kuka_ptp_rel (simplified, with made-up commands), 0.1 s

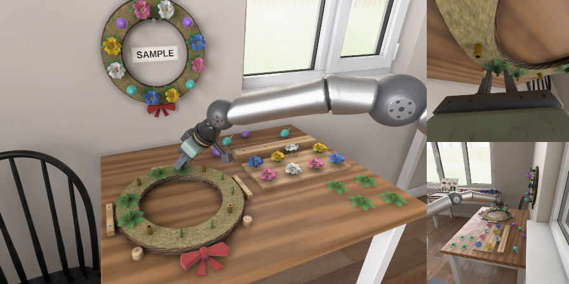R joints -8 66 -2 42 -5 35 12, 886 92 46, 60 -1 -80, 1 100 0, 26. Torso joints 410. Base. Camera 483 645 454, 42 -79 -45, -88 -47 0

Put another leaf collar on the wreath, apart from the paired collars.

PTP_REL {A1 -0.31, A2 -3.25, A3 -0.57, A4 5.05, A5 0.13, A6 -1.71, A7 1.27}
GRIP(29.0)
